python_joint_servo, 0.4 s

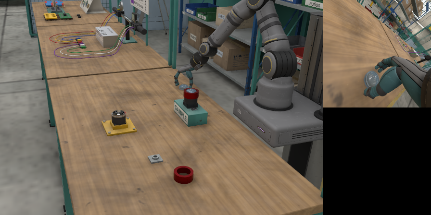R joints 92 31 26 118 -2 -1 -21, 268 -406 22, 0 0 -100, 63 -77 0, 57, tips 13 5 105, 20 74 105, 5 75 105. Torso joints 574. Base. Camera 887 1089 653, -29 -86 -42, -95 32 2
arm.servo_j([1.609, 0.548, 0.459, 2.051, -0.034, -0.021, -0.367])
arm.gripper.move(0.057)
arm.move_thumb(0.013, 0.005, 0.105)
arm.move_index(0.020, 0.074, 0.105)
arm.move_middle(0.005, 0.075, 0.105)
torso.move(0.574)
base.move(0.000, 0.000, 0.000)

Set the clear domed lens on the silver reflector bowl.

arm.servo_j([1.597, 0.568, 0.446, 2.048, -0.035, -0.039, -0.369])
arm.move_index(0.020, 0.075, 0.105)
